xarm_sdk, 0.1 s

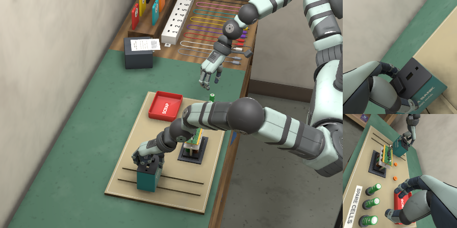R 462 -197 1000, 0 -1 -100, 58 81 -1, 34, tips 12 16 104, 20 63 105, 5 62 105, -8 34 55. L 586 173 943, 0 0 -100, -100 -1 0, 55, tips 13 -5 105, 20 -73 106, 5 -72 105, -9 -35 49. Base. Camera 265 1357 2236, 16 -73 -66, -97 -23 2
right.set_servo_cartesian([462.2, -197.4, 999.7, -179.7, 0.1, 144.5])
right.set_gripper_position(360)
right.move_thumb(12.1, 15.8, 104.4)
right.move_index(20.2, 62.7, 105.5)
right.move_middle(5.0, 62.3, 105.1)
right.move_ring(-8.4, 33.7, 55.3)
left.set_servo_cartesian([585.9, 172.7, 942.8, -179.9, -0.1, -89.6])
left.set_gripper_position(576)
left.move_thumb(12.6, -5.4, 104.9)
left.move_index(20.0, -72.8, 105.7)
left.move_middle(5.1, -72.5, 105.2)
left.move_ring(-8.7, -35.0, 48.8)
base.move(0.0, 0.0, 0.0)

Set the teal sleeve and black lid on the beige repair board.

right.set_servo_cartesian([462.4, -197.7, 999.5, -179.7, 0.1, 144.5])
right.set_gripper_position(363)
right.move_thumb(12.3, 16.2, 104.4)
right.move_index(20.2, 62.1, 105.4)
right.move_middle(4.9, 62.4, 105.1)
right.move_ring(-8.3, 33.7, 55.4)
left.set_servo_cartesian([585.6, 172.3, 940.4, -179.8, -0.1, -89.6])
left.set_gripper_position(423)
left.move_thumb(12.5, -11.4, 104.9)
left.move_index(19.9, -70.4, 105.7)
left.move_middle(5.0, -68.8, 105.4)
left.move_ring(-8.6, -35.1, 48.7)
base.move(-0.2, -0.1, 0.0)
